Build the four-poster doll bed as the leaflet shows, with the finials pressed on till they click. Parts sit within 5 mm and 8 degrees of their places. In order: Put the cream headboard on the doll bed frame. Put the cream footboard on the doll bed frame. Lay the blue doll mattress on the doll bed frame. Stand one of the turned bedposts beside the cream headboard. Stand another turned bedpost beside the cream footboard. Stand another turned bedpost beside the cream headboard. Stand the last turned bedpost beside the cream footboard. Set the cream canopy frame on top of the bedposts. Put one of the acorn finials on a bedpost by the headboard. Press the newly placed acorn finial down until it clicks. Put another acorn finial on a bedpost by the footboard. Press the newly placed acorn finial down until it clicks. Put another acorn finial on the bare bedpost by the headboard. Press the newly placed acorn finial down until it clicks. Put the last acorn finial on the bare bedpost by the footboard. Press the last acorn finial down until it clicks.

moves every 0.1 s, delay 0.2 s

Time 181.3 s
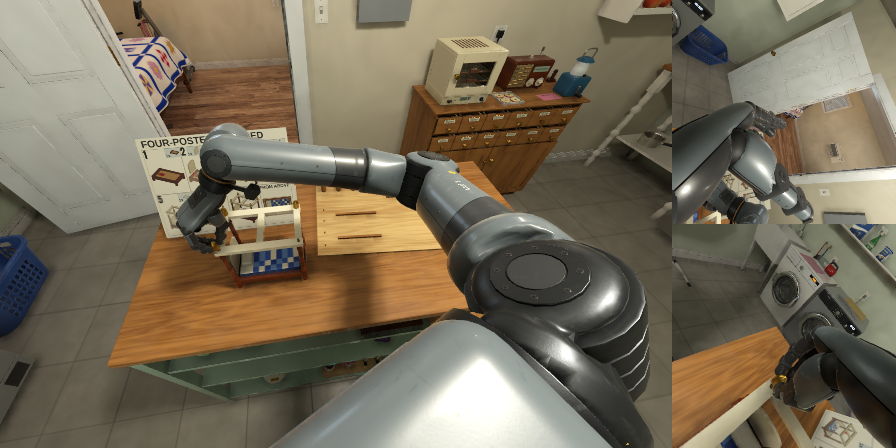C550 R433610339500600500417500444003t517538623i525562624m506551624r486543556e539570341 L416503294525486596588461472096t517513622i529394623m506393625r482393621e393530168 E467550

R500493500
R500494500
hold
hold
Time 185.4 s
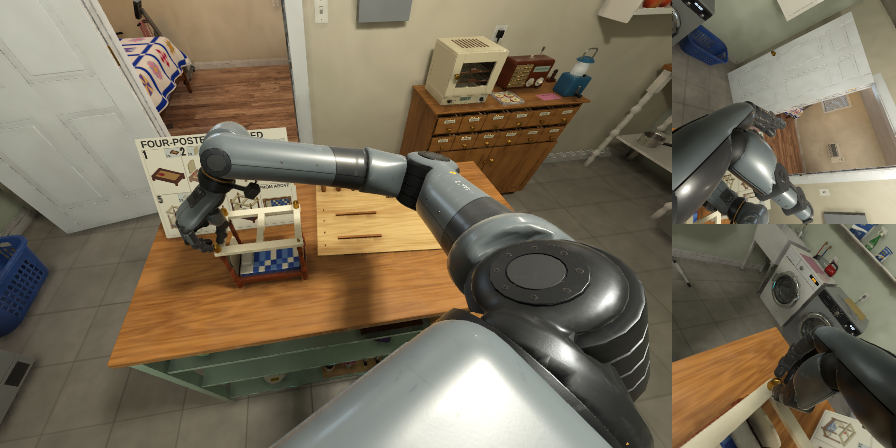C550 R433609339500600500417500444005t517536623i525559625m506556625r487540567e539570341 L416503294525486596588461472096t517513622i529394623m506393625r482393621e393530168 E467550

R500497499i499495500
R500501499t500504500i500496500
R500504500t500503499i500497499m500498499
R500506500t502513495i499493497m500493497r500501498
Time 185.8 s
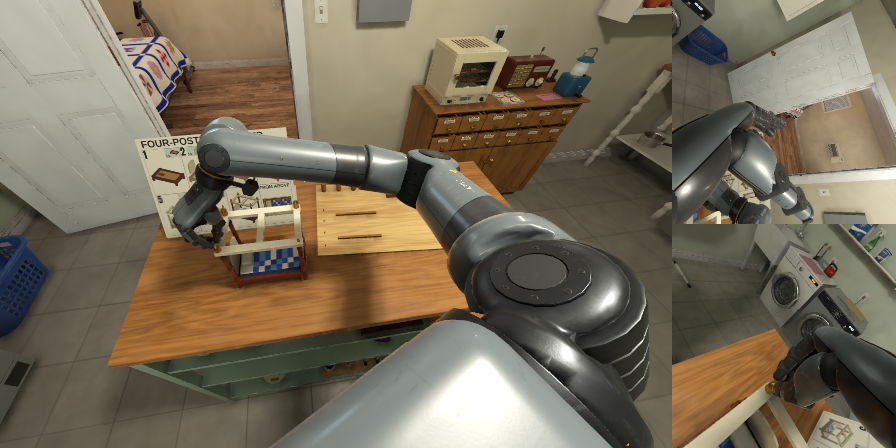C550 R433607338500600500417500444000t517540623i524554625m506552625r487540567e539570342 L416503294525486596588461472096t517513622i529394623m506393625r482393621e393530168 E467550

R500506500t503524489i499487494m500488493r500500497
R500506500t502518493i499491497m500491496
R501508500t501510497i499494498m500495498r500500497
R501510501t501504499i500496499m500498499r500500497
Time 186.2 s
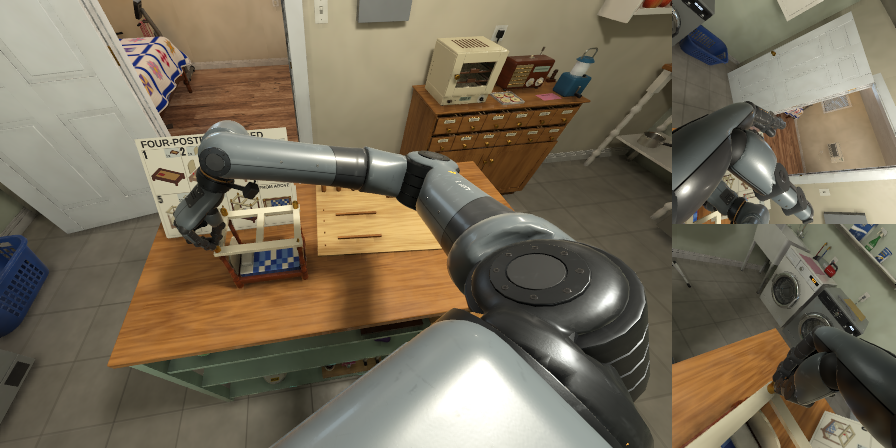C550 R433608338500600500417500444000t517544622i524551624m506549623r487540565e538570342 L416503294525486596588461472096t517513622i529394623m506393625r482393621e393530168 E467550

R501512501t501502499i500497499m500499499r500501498
R499501501500500500500t501503499
R500500501r500500501
hold
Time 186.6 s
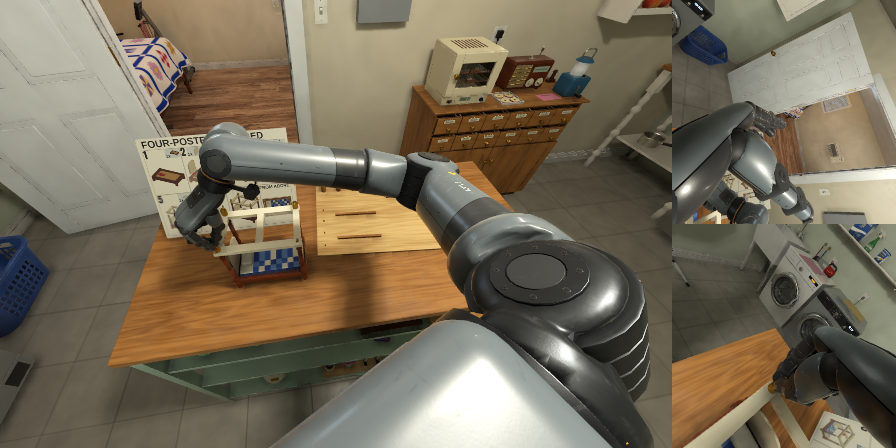C550 R432609338499600501417499444000t517543623i524552625m506549623r487540562e538571342 L416503294525486596588462472096t517513622i529394623m506393625r482393621e393530168 E467550

hold
Rm500498500r500500501
hold
hold
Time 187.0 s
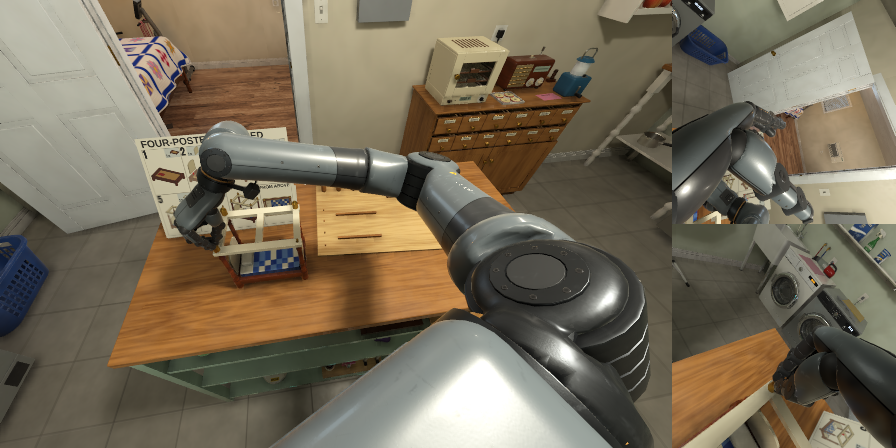C550 R433608338499600501417500444000t517542623i524552625m506549623r487540563e539571341 L416503294525486596588461472096t517513622i529394623m506393625r482393621e393530168 E467550

R500502500499500499500
R500501500
R500499500
R501497500
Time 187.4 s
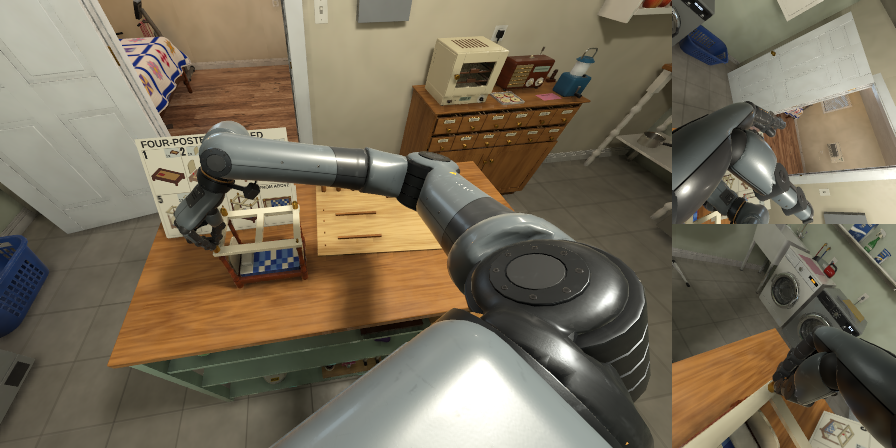C550 R433608338500600500417500444000t517542623i524552625m506549624r487541563e539571341 L416503294525486596588461472096t517513622i529394623m506393625r482393621e393530168 E467550

R501495500
Rt501506498
R500500500t501507498i500495498m500498498r500500499
R500504500t501508498m500497498
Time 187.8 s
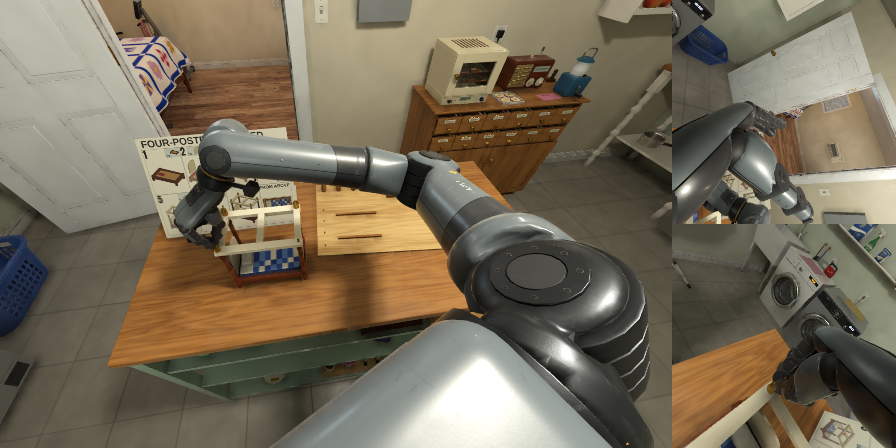C550 R433607338500600500417500444000t517542623i524552625m506549624r487541563e539570341 L416503294525486596588461472096t517513622i529394623m506393625r482393621e393530168 E467550

R500505500t501508497r500501498
R500506500t502509497i500494498m500496498
R500506500t501504498i500496498m500497499
R500508499t501504499r500500501
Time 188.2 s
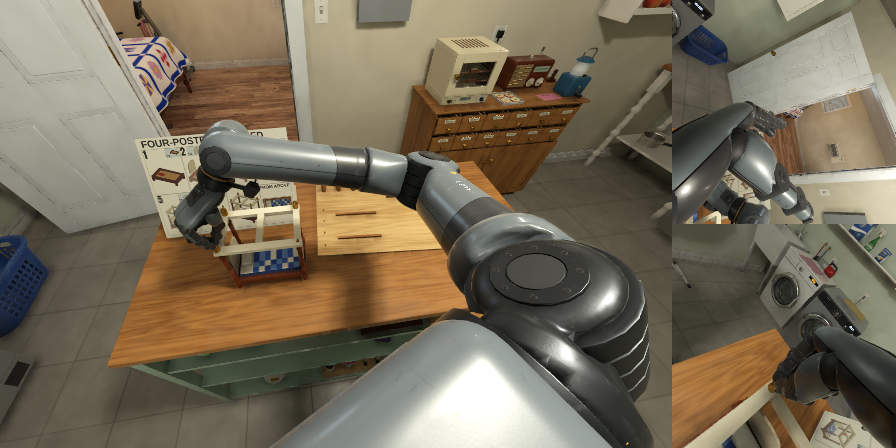C550 R433608338500600500417500444000t516543623i524552625m506549624r487541562e539571341 L416503294525486596588461472096t517513622i529394623m506393625r482393621e393530168 E467550

R500510500
R501511500i500496499m500499500r500499502
R501513500
R500515501
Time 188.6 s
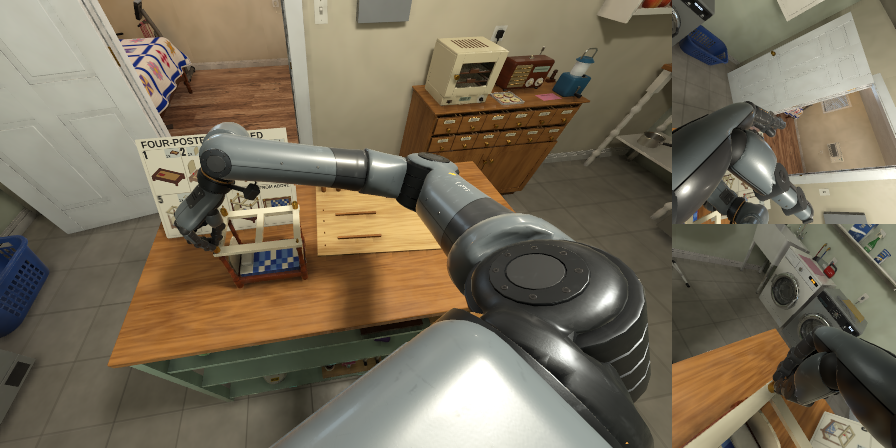C550 R432609338499600500417499444000t517542623i524553624m506548623r487541562e538571342 L416503294525486596588462472096t517513622i529394623m506393625r482393621e393530168 E467550

R500517501m500499500
R500501501500500499500
hold
hold
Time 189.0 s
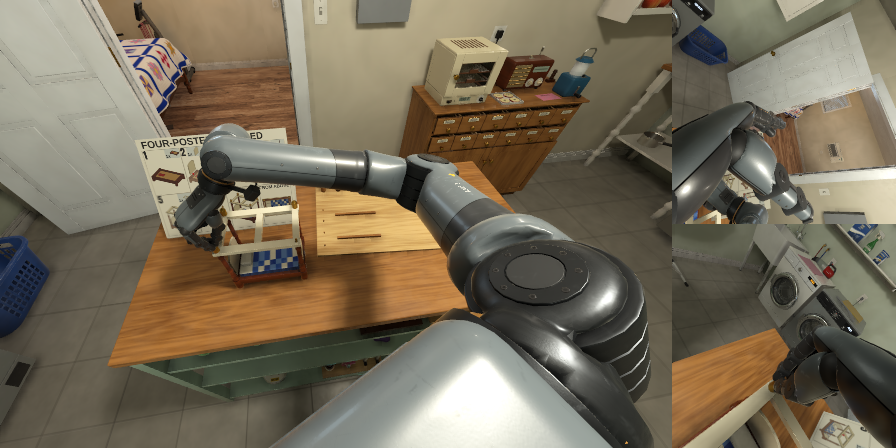C550 R432609339498600501417499444000t517542623i524553625m506548623r487541563e538571342 L416503294525486596588462472096t517513622i529394623m506393625r482393621e392530169 E467550

Rm500498499
hold
hold
hold
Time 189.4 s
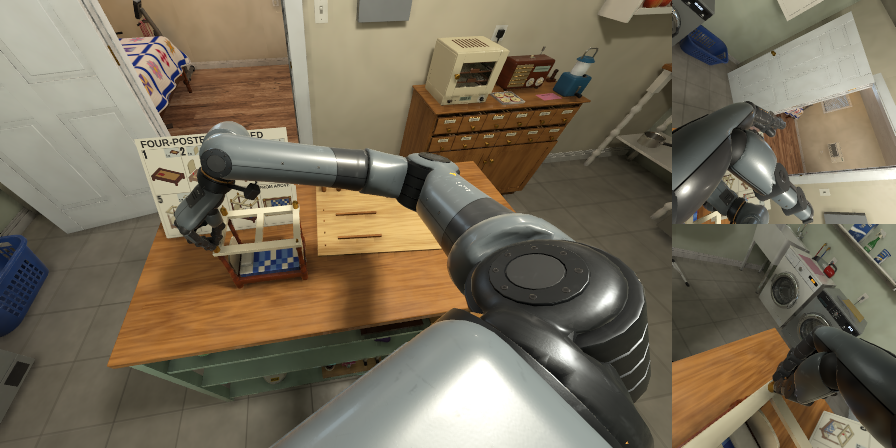C550 R433609338499600501417499444000t517542623i524553625m506549624r487541563e539571341 L416503294525486596588461472096t517513622i529394623m506393625r482393621e393530168 E467550

R500493500499500499500t500503499i500497499m500501500r500500501
R502483501499501499500t500501500i500499500m500502500
R509470506500502500500t500495500i500504500m500506500r500500502
R520465512500505500500t500489500i501508499m500511500r500500502
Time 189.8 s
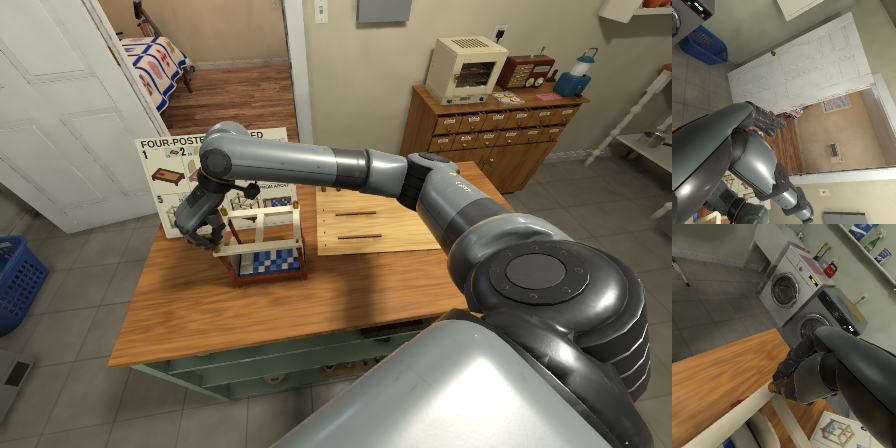C550 R433607338500600500417500445000t517542623i524553625m506550624r487540564e539570342 L416503294525486596588461472096t517513622i529394623m506393625r482393621e393530168 E467550

R534473522500510500500t500484500i501508499m500514500
R545488531499515500500t500483501i501515500m500517501r500500501
R550500534499519500500t500489500i501512500r500500501
R550507534500522499500e555491487
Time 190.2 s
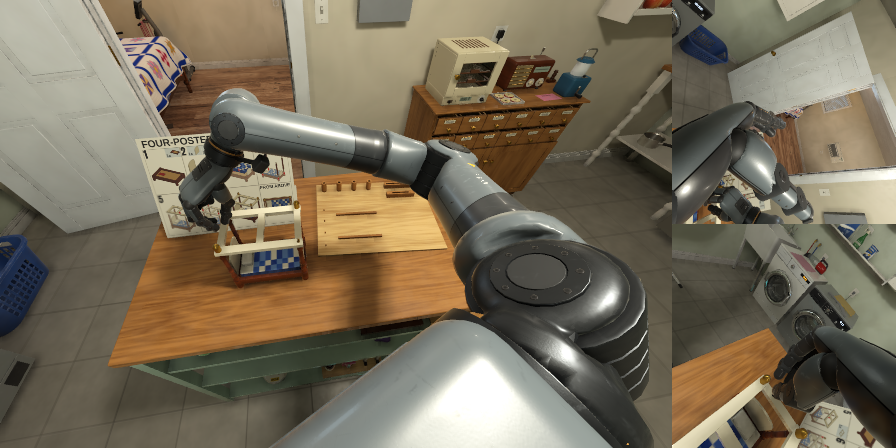C550 R444595346499600500411500455014t517531623i525560624m506562624r487540566e553565342 L416503294525486596588461472096t517513622i529394623m506393625r482393621e393530168 E467550

R549512533500524499500e552487484
R548514532500524500500
R548514532500524500500
R549514532499524500500
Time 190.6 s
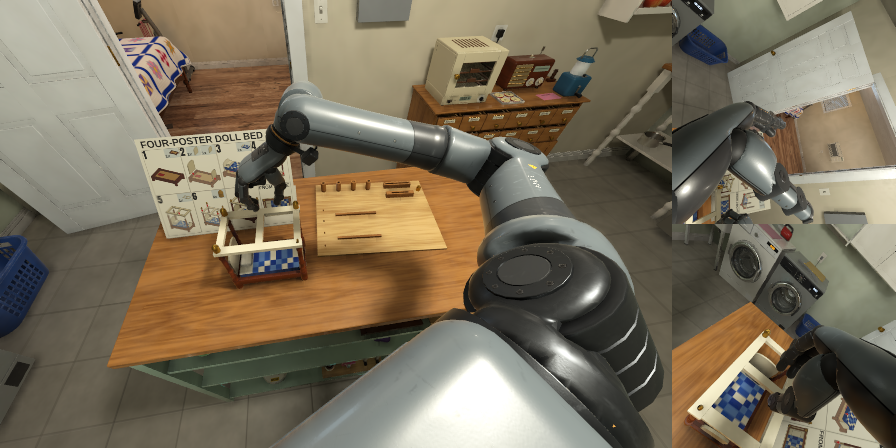C550 R466598360500600500401500488032t517523623i526571624m506571625r487540567e576560335 L416503294525486596588461472096t517513622i529394623m506393625r482393621e393530168 E467550

R550515534500524500500
R549516533500524499500
R548516533500524499500
R548515533500524500500
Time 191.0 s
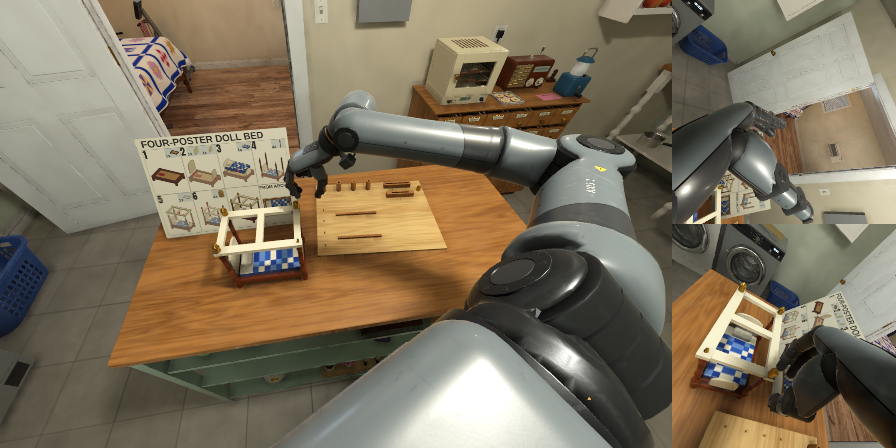C550 R488604375499600500403499525032t517522623i526571624m506571625r487540567e591552325 L416503294525486596588461472096t517513622i529394623m506393625r482393621e393530168 E467550

R548514533500524500500e514477485
R549515533500524499500
R549515533500523499500
R549515533500524500500
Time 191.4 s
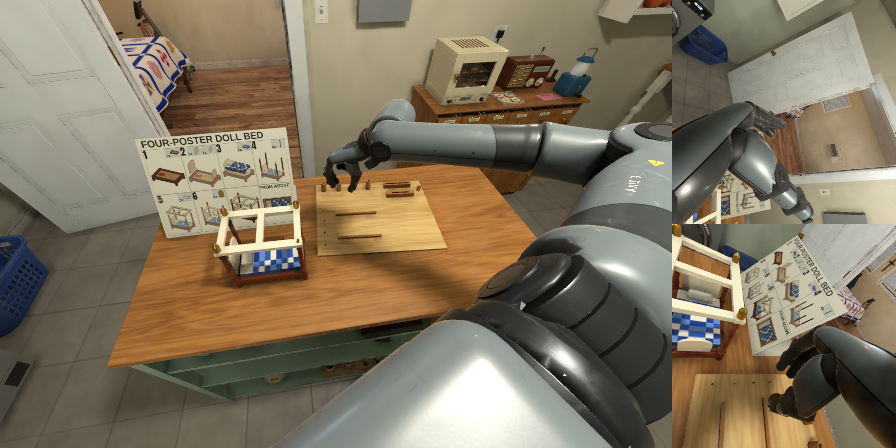C550 R510611390500600500419500559032t517522623i526571624m506571625r487540567e597544319 L416503294525486596588461472096t517513622i529394623m506393625r482393621e393530168 E467550

R549515534501524500500
R548515533501524499500
R548516533500524499500
R549516533500524499500
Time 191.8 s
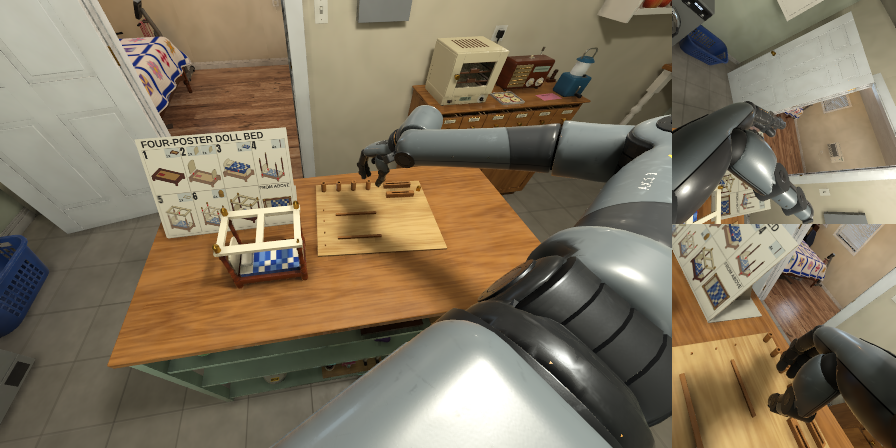C550 R532617405499600500445500584032t517522623i526571624m506571625r487540567e599543317 L416503294525486596588461472096t517513622i529394623m506393625r482393621e393530168 E467550

R548516533501524499500
R548518534501524499500
R545522533501523500500
R543527531501521500500
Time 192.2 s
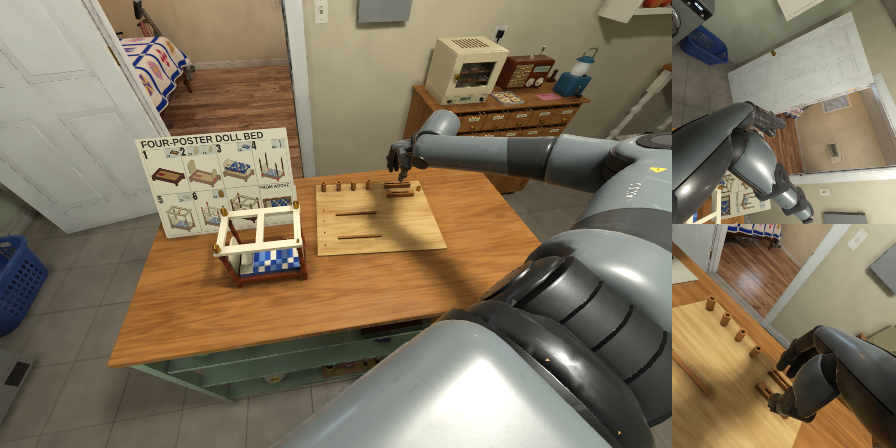C550 R554624419500600500480500598032t517522623i526571624m506571625r487540567e598552318 L416503294525486596588461472096t517513622i529394623m506393625r482393621e393530168 E467550

R538533528500516499500
R531538523500511499500
R518536514501506499500
R507528506501502499500
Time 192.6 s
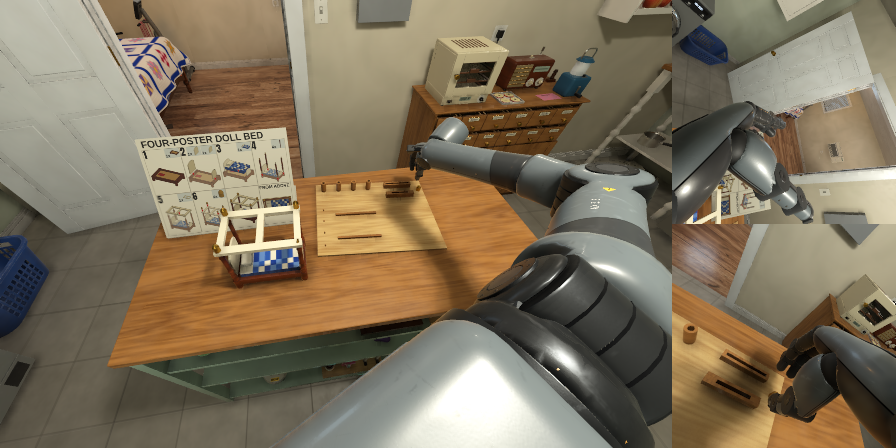C550 R573637432499600499508501600032t517522623i526571624m506571625r487540567e590567323 L416503294525486596588461472096t517513622i529394623m506393625r482393621e393530168 E467550

R501515502
hold
hold
hold
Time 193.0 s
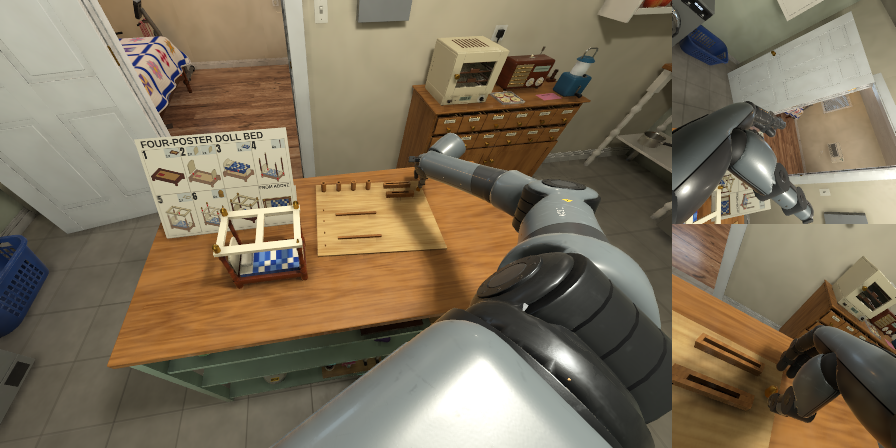C550 R577647434500600500512500599032t517522623i526571624m506571625r487540567e586572324 L416503294525486596588461472096t517513622i529394623m506393625r482393621e393530168 E467550

R501503499t500503500i500499500m500497499
R503505499t500505500i500497500m500494499
R504507499m500495500
R503508499t500504500i500496500m500496500e498501501
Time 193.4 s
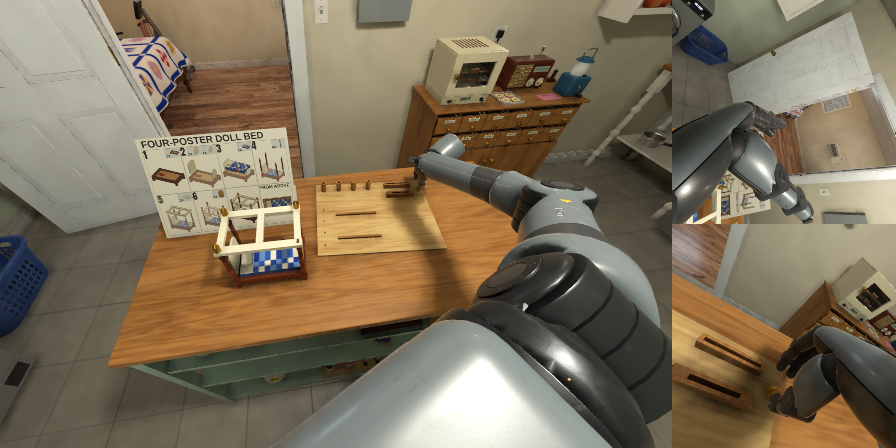C550 R577648434500600500512500599030t517524623i526570624m506570624r487540567e586572324 L416503294525486596588461472096t517513622i529394623m506393625r482393621e393530168 E467550

R502509499t500503500i500497500m500496500e497501502
R501508500t500503500i500496500m500495500
R500508500t500503500i500497500
R500506500t500503500i500497500m500496500
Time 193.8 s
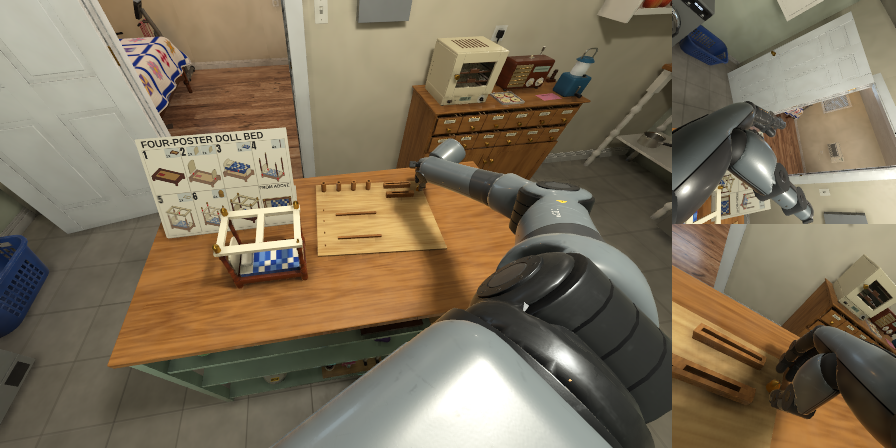C550 R578652434500600500512500599020t517528623i525566624m506564624r487540567e584574325 L416503294525486596588461472096t517513622i529394623m506393625r482393621e393530168 E467550

R499505500t500503500i500496500m500495500
R500503500t500503500m500495500
Rt500504500i500496500m500495500
Rt500504500i500496500m500495500
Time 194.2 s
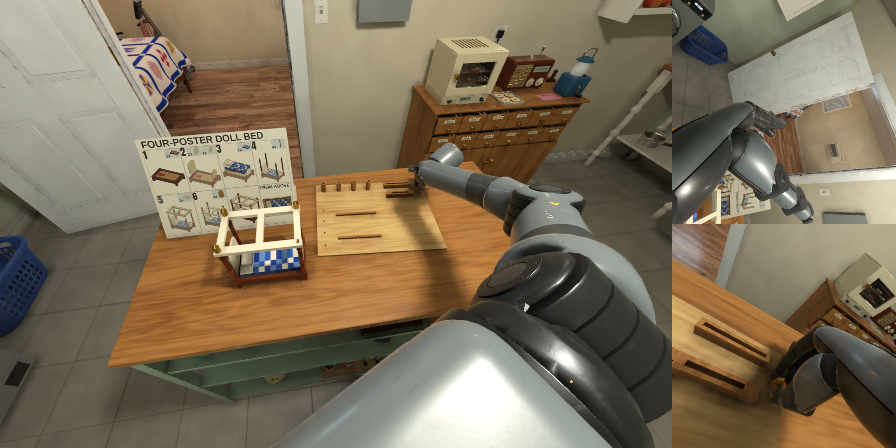C550 R578654434500600500512500599012t517532623i525562624m506559625r487540567e583575325 L416503294525486596588461472096t517513622i529394623m506393625r482393621e393530168 E467550

Rt500499500i500501500m500499500
Rt501505498i500498499m500498498r500500499
Rt501512496i500496498m500496497r500500497
Rt501511497
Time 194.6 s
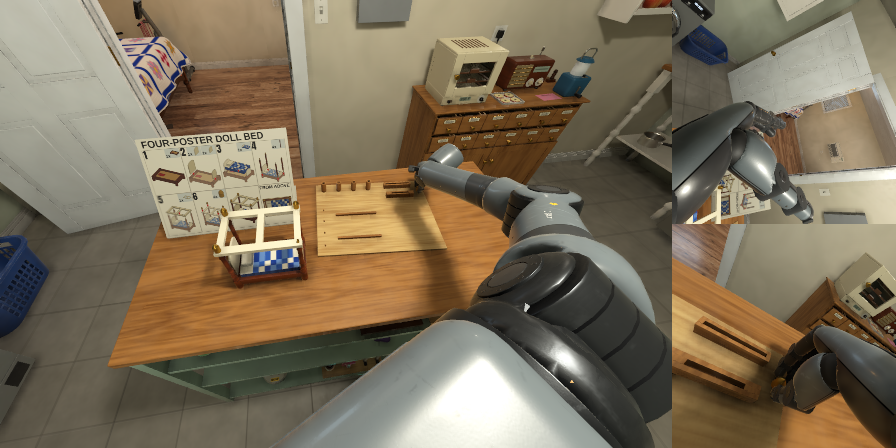C550 R578654434500600500512500599009t517532624i525561625m506555625r487540567e583575325 L416503294525486596588461472096t517513622i529394623m506393625r482393621e393530168 E467550

Ri500495499r500500497
Rr500500497
Ri499494498
Rt501509497i499493497m500495498r500500497
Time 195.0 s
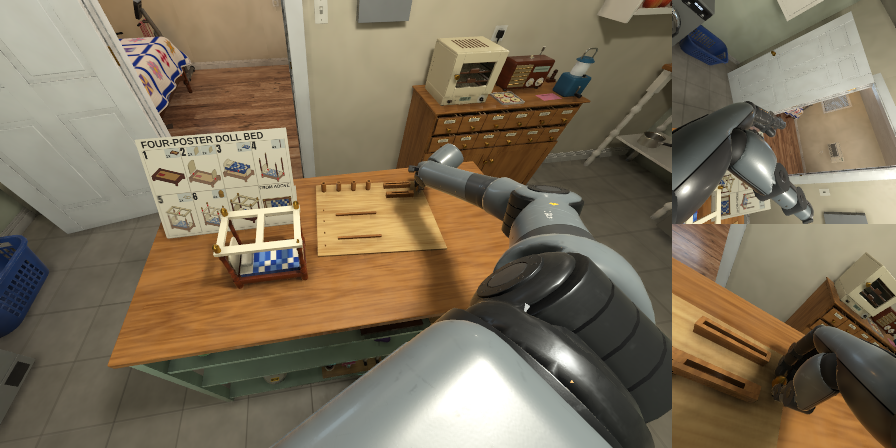C550 R578654434500600500512500599006t517535623i525561624m506555624r487541563e583575325 L416503294525486596588461472096t517513622i529394623m506393625r482393621e393530168 E467550

R500499500t501510497i499493498r500500497
R500491500
R499481498t501511497r500501497
R491472491500498500500
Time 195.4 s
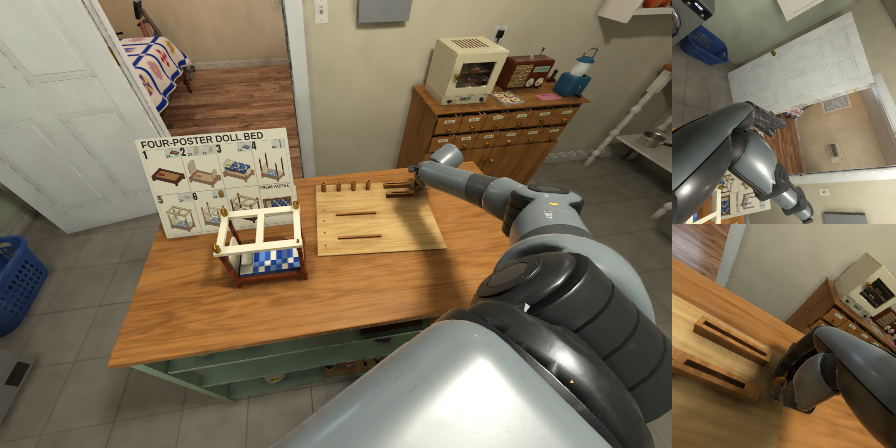C550 R578654434500600500512500599006t517535623i525560624m506554624r487541559e584574325 L416503294525486596588461472096t517513622i529394623m506393625r482393621e393530168 E467550

R482466482500494500500i499493497
R472466472499487500500t502512496i499492497m500495498r500501499
R464470466499480501500t502513496
R459475463499476501500r500501499
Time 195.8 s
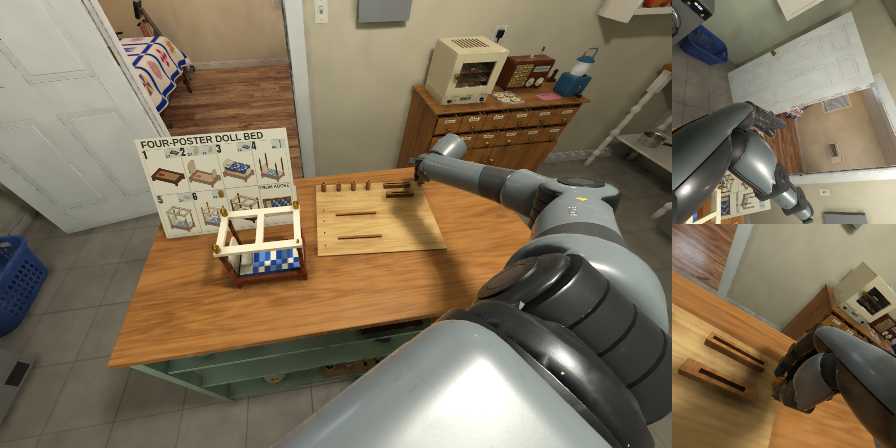C550 R573641429501600501505499600005t517535623i525560624m506554624r487542557e594563319 L416503294525486596588461472096t517513622i529394623m506393625r482393621e393530168 E467550

R458479461499474501500
R458481460499473501500
R458482461499473501500
R457482460499474501500
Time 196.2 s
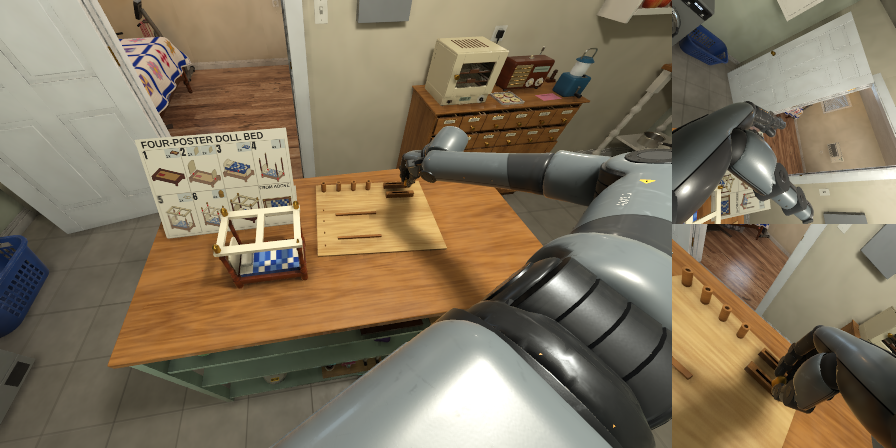C550 R555630413501600501469499595005t517535623i525560624m506554624r486543556e601546314 L416503294525486596588461472096t517513622i529394623m506393625r482393621e393530168 E467550

R457482460499474500500
R458482461499474500500
R457481462499473501500
R457481462499473500500
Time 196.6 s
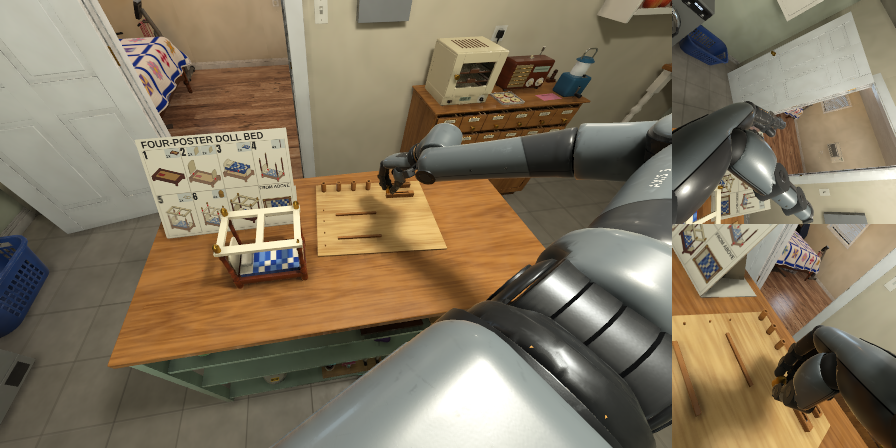C550 R536622396501600501434500575005t517536623i525560624m506554624r486543556e599533313 L416503294525486596588461472096t517513622i529394623m506393625r482393621e393530168 E467550

R457481462499473500500
R457481462499474501500
R456481462499474501500
R456481462499473500500
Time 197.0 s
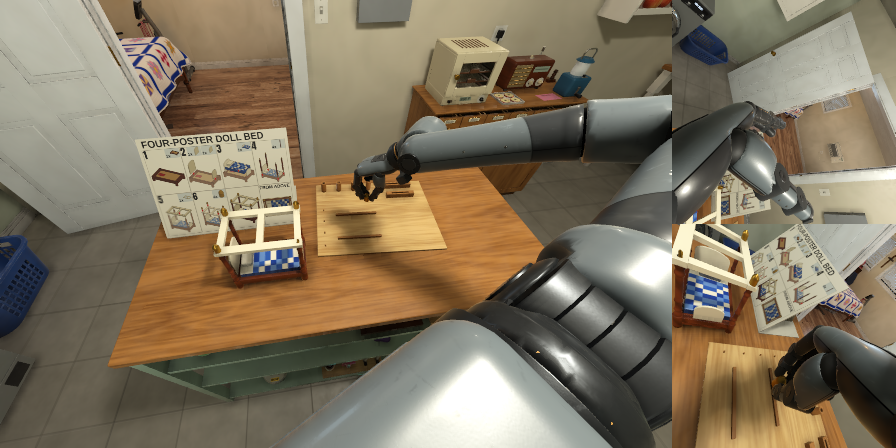C550 R517614379501600501410500543005t517536623i525560624m506554624r486543556e598530314 L416503294525486596588461472096t517513622i529394623m506393625r482393621e393530168 E467550

R456482462500473500500e494529515
R456483462500474501500
R456486462499475501500
R456491462499479500500
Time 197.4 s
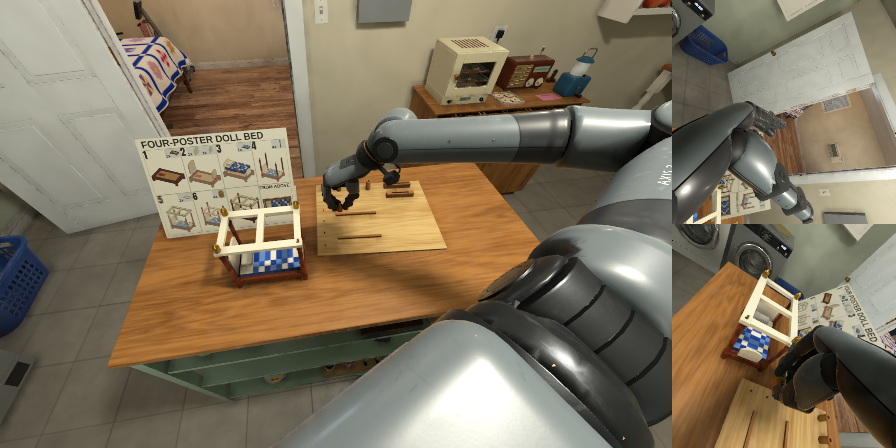C550 R498606362501600501400501504005t517536623i525560624m506554624r486543556e596542320 L416503294525486596588461472096t517513622i529394623m506393625r482393621e393530168 E467550

R459497465500485500500
R472507475500492501500
R485513485
R494509493
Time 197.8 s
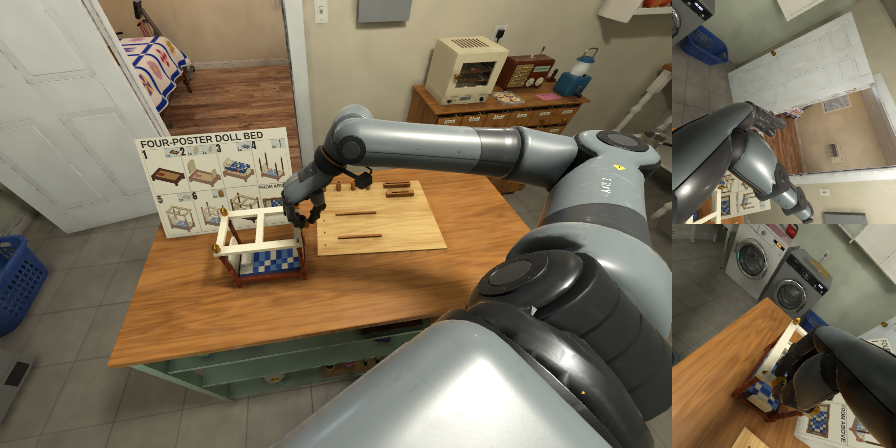C550 R480604346501600501403501476005t517536623i525560624m506554624r486543556e587556328 L416503294525486596588461472096t517513622i529394623m506393625r482393621e393530168 E467550

R499503498
hold
hold
hold
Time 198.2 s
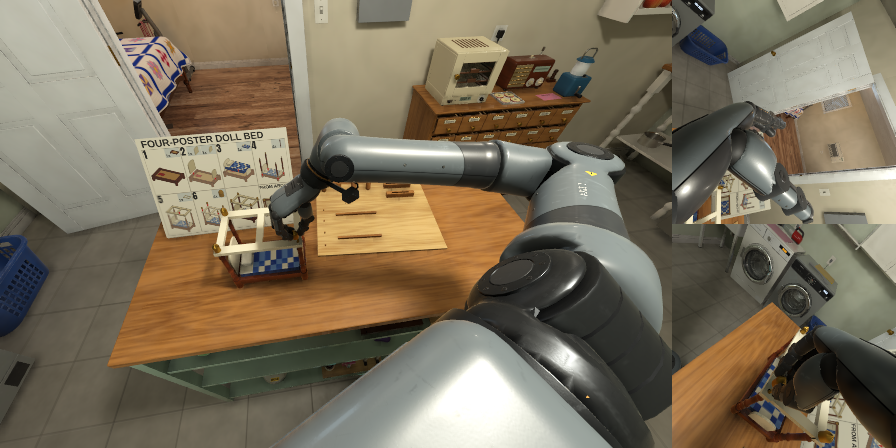C550 R477607344500600500403500476005t517536623i525560624m506554624r486543556e586559329 L416503294525486596588461472096t517513622i529394623m506393625r482393621e393530168 E467550

R500501501
R501503502
R501504503
R501503502
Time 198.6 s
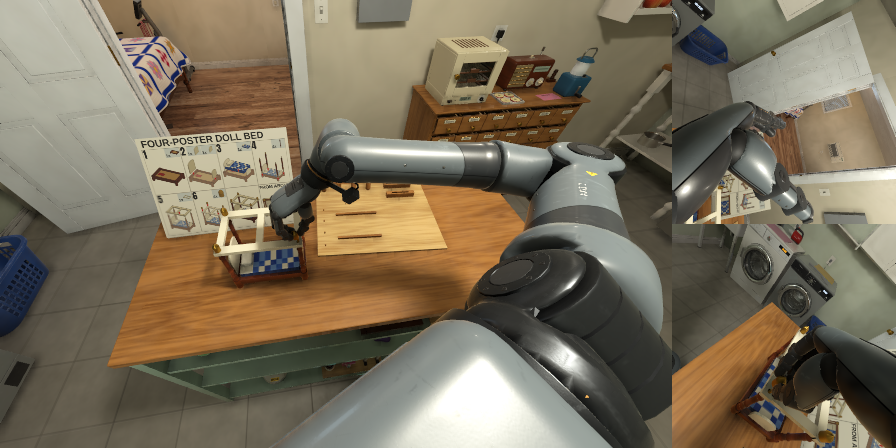C550 R477607344500600500403500476005t517536623i525560624m506554624r486543556e586559329 L416503294525486596588461472096t517513622i529394623m506393625r482393621e393530168 E467550

R500503501
R500504501
R500504500
R500505500
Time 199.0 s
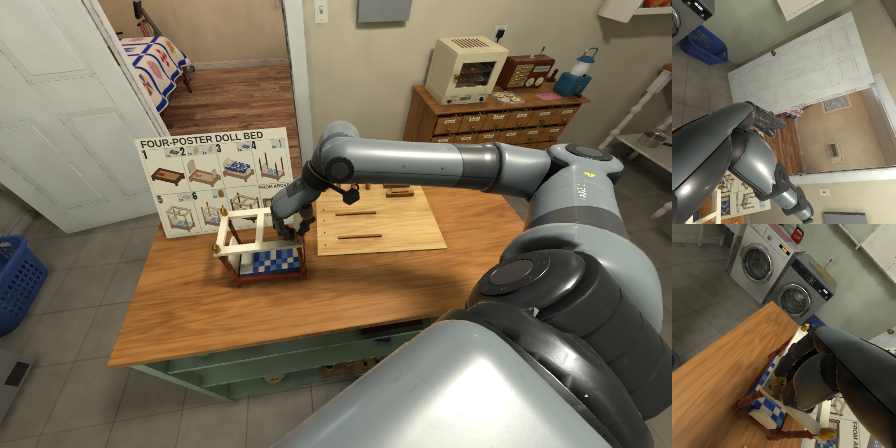C550 R477609345500600500403500476005t517536623i525560624m506554624r486543556e586559328 L416503294525486596588461472096t517513622i529394623m506393625r482393621e393530168 E467550

R500505500
R500505500
R500505500
R500505500
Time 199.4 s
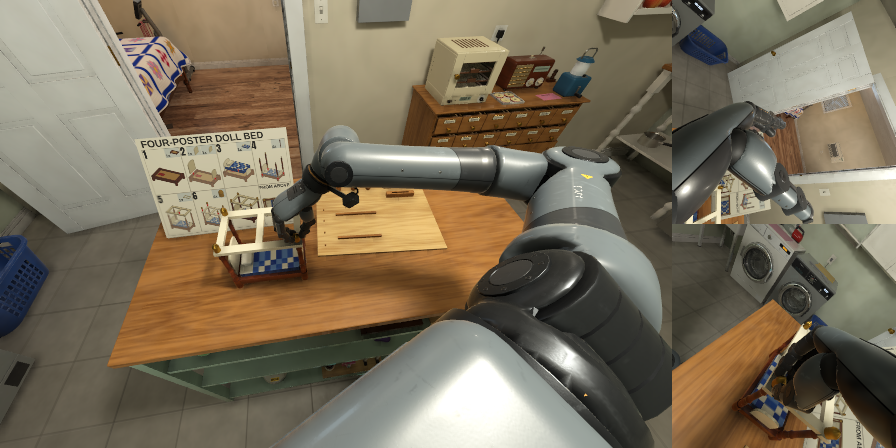C550 R477611345500600500403500476005t517536623i525560624m506554624r486543556e586560328 L416503294525486596588461472096t517513622i529394623m506393625r482393621e393530168 E467550

R501506500
R500500500
R500499500
Ri499491497
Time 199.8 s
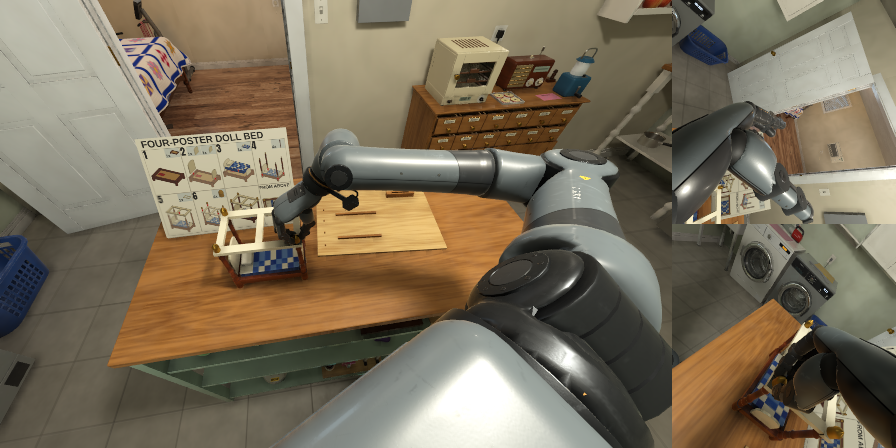C550 R477612345499600501403500476005t517536623i525560624m506554624r486543556e586561328 L416503294525486596588461472096t517513622i529394623m506393625r482393621e393530168 E467550

hold
hold
hold
hold
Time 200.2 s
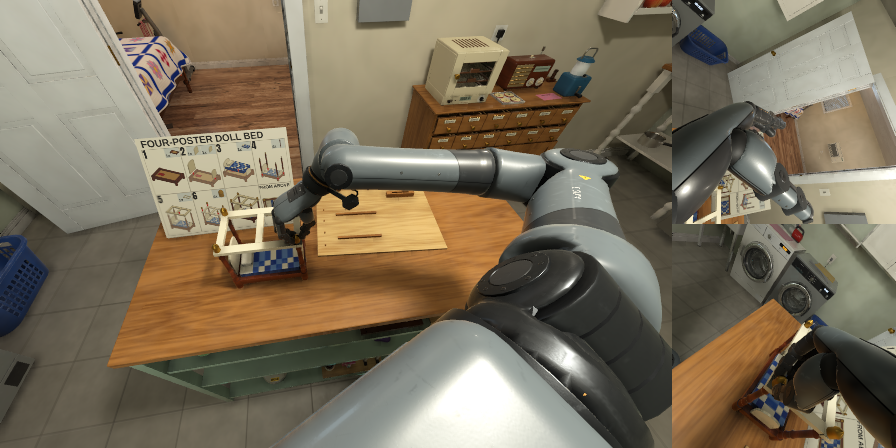C550 R477612345500600500403500476005t517536623i525560624m506554624r486543556e586561328 L416503294525486596588461472096t517513622i529394623m506393625r482393621e393530168 E467550

R501500500t501511497i499493498m500497499
R501499500t501504499i500497499m500499500
R500499500t500499500i500501500m500501500
R500499500t500499500i500501500
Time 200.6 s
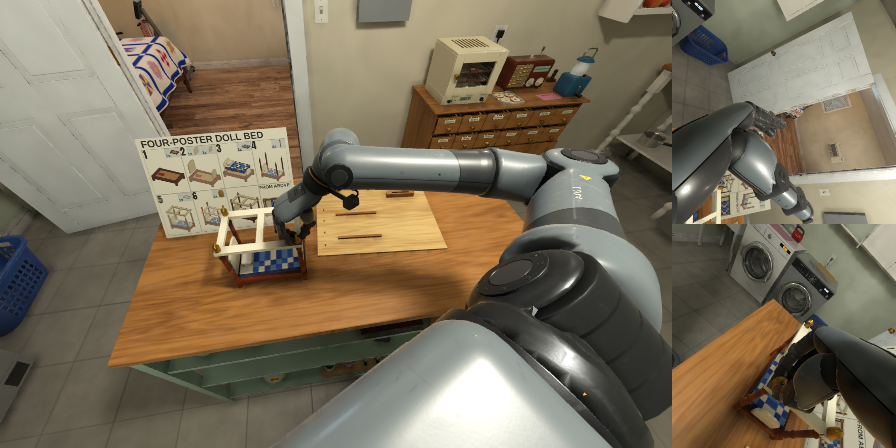C550 R478612345500600500403500476005t517535623i525560624m506554624r486543556e586561328 L416503294525486596588461472096t517513622i529394623m506393625r482393621e393530168 E467550

R500497500t500498500i500502500m500502500
R500496500t500498500i500502500m500503500
Rt500497500i500503500m500504500
R500499500
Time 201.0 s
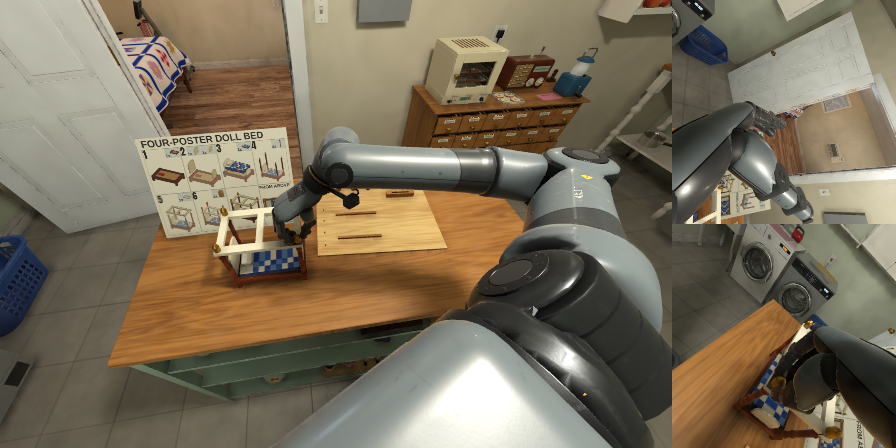C550 R478611345500600500403500476010t517533623i525563625m506556624r486543556e586560328 L416503294525486596588461472096t517513622i529394623m506393625r482393621e393530168 E467550

Rt500499500i500501500m500505500r500499503
Rt500499500i500499500r500499505
R500499500t500503500i500497500m500497500r500498510
R500497500t500505500i500495500m500496500
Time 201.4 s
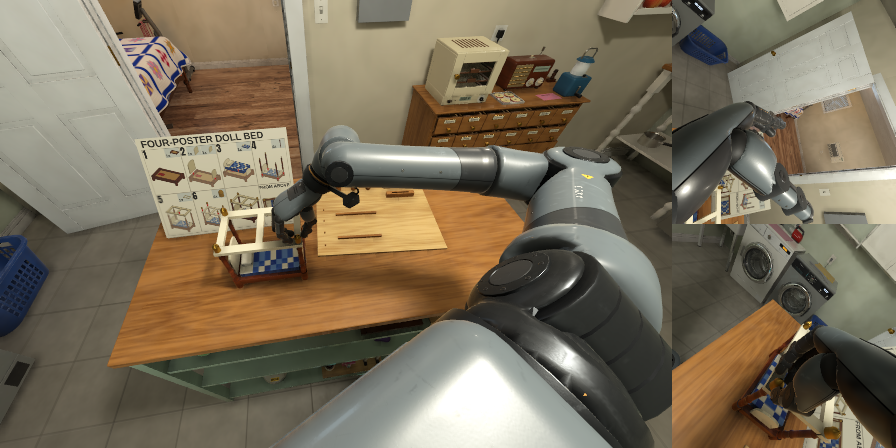C550 R478611345500600500403500476016t517531623i525565625m506561624r487542559e586560328 L416503294525486596588461472096t517513622i529394623m506393625r482393621e393530168 E467550

R500495500i500495500
R500495499t500504500i500495500m500495500
R500495499t500504500i500495500
R500494499t500504500i500495500m500496500
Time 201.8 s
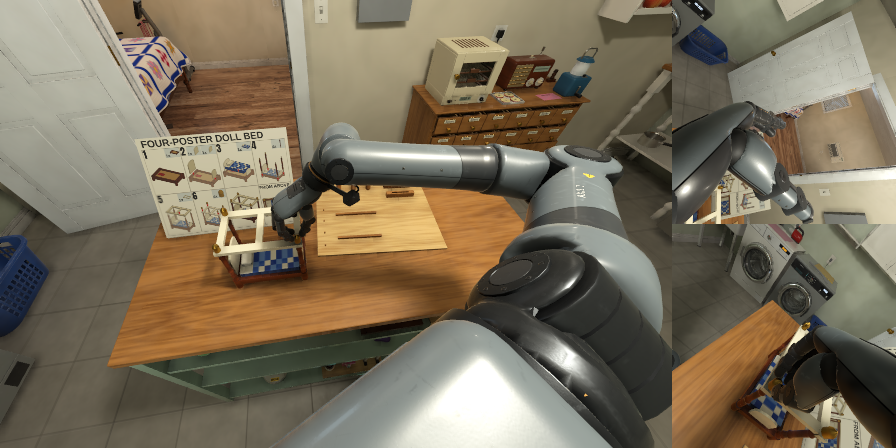C550 R478609345500600500403500476006t517535623i525559625m506557624r487540566e586559328 L416503294525486596588461472096t517513622i529394623m506393625r482393621e393530168 E467550

R500494499t500504500i499495500m500496500
Rt500504500i500495500
R501501500t500503499i500498499m500499499
R501504500t502513495i499493497m500494497r500500498
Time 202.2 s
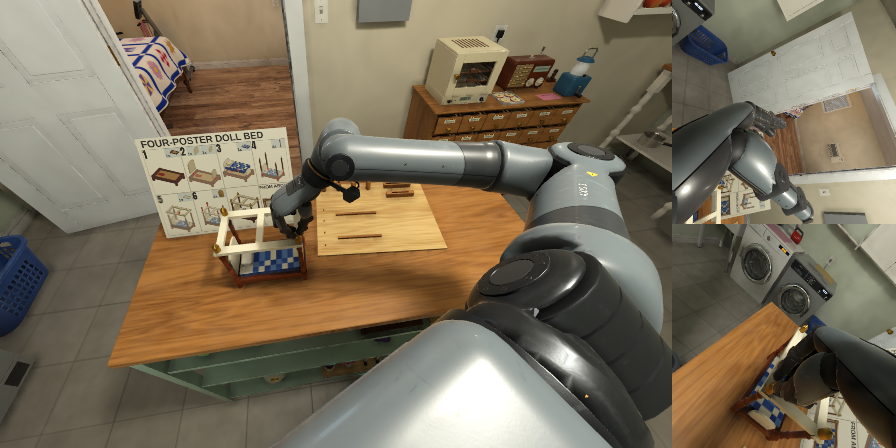C550 R478607345500600500403500476000t517540624i524554625m506552625r487540566e586558328 L416503294525486596588461472096t517513622i529394623m506393625r482393621e393530168 E467550

R500506500t503524490i499487495m500489494r500500497
R500506500t502517494i499491497m500492497
R500507499t501507498i500495499m500496499r500500497
R501509500t501502500i500498499m500499500r500500497
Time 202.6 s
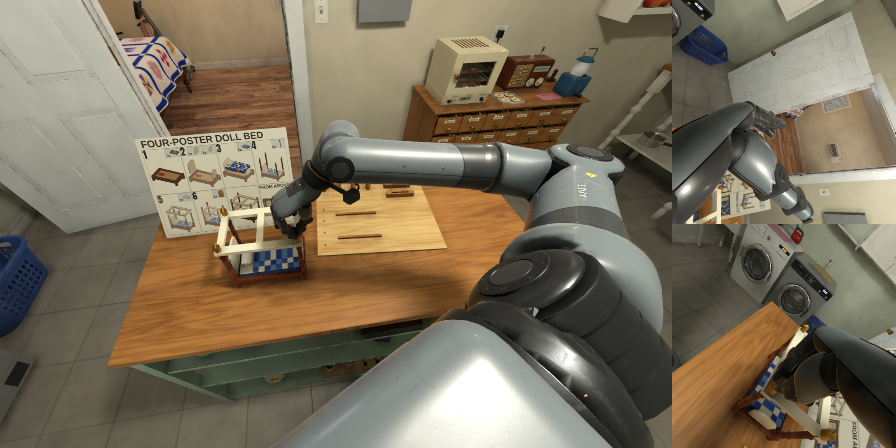C550 R477608345499600501403500476000t517545622i524551625m506549623r487541564e586559328 L416503294525486596588461472096t517513622i529394623m506393625r482393621e393530168 E467550

R501510500
R500501502500500500500t501503499
R500500501499500499500r500500501
Rt500504498i500496499m500498499
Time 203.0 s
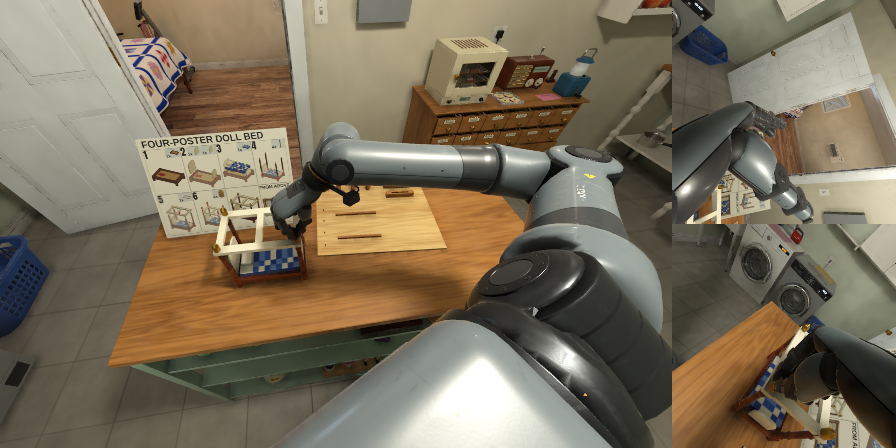C550 R477608345499600501403499476000t517543623i524552625m506550624r487541561e586559329 L416503294525486596588462472096t517513622i529394623m506393625r482393621e393530168 E467550

Rr500500502
R500501499500500500500
hold
hold
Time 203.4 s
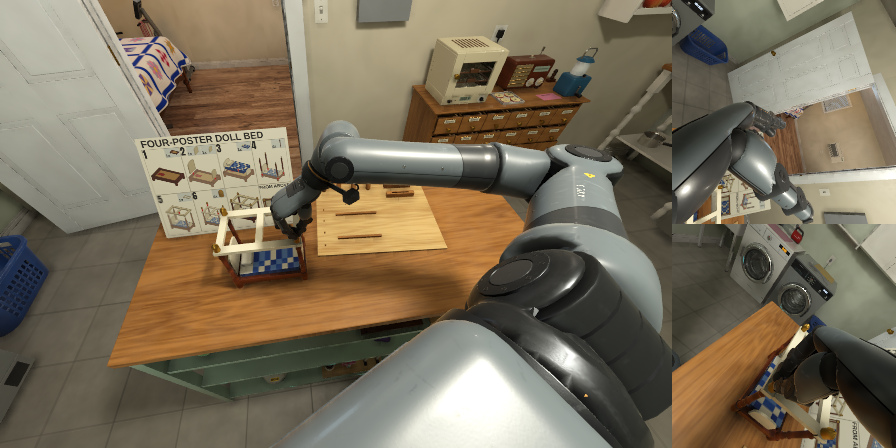C550 R477608345500600500403500476000t517542623i524552625m506549624r487540563e586559328 L416503294525486596588461472096t517513622i529394623m506393625r482393621e393530168 E467550

R501500500
R501492500t500501500i500501500m500503501
R500483501t500486502i501515502m500515502r500500502
R501472505504499503500t500473501i502526500m500533502r500500503
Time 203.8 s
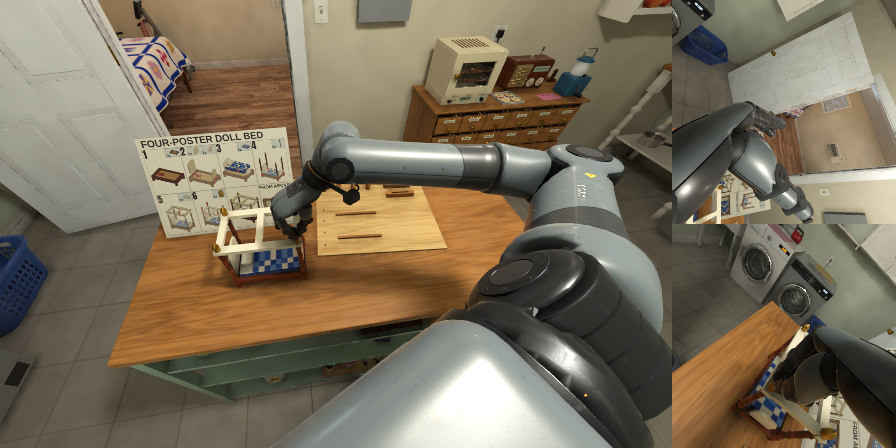C550 R478607344500600500403500476000t517542623i524553625m506550624r487541563e586559328 L416503294525486596588461472096t517513622i529394623m506393625r482393621e393530168 E467550

R502466512509499508500t500468500i503532499m500527500r500500503
R504472530514499513500i502520498m500520499r500500502
R505481545518499516500i501510499m500509499
R506479549519500517500
